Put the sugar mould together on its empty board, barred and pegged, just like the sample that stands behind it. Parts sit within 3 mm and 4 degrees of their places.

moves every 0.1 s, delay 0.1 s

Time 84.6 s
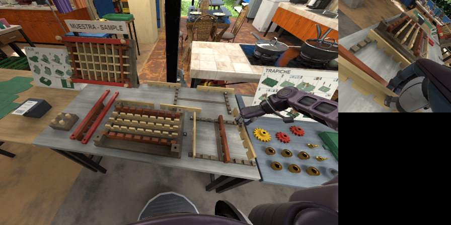C550 R588620332500600495401501515006t512530605i520547606m505549605r492534551l482533546e611555272

R445497507r499501498l500501498
R444499507
R446499507e489496521
R446499507e487495524
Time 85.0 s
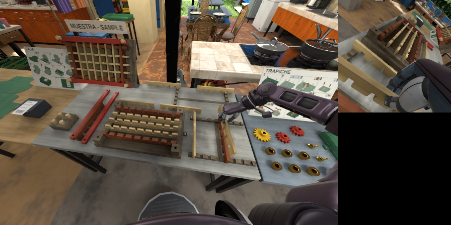C550 R567618335499600494401500515006t512530605i520547606m505549605r491535548l482534544e608554277

R446499507r500501499l500501499e484497525
R446500507e481499526
R446499507e478497528
R446499507e475497529
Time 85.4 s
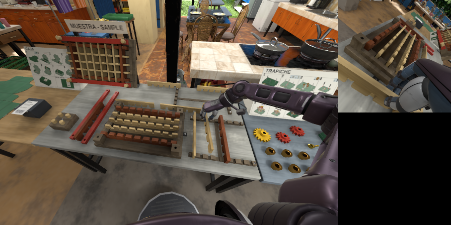C550 R542618339499600494401500515006t512530605i520547606m505549605r491536547l482535543e599552291

R446499507e473497528
R445499507e470497528
R446499507e467497527
R446499506e464496526
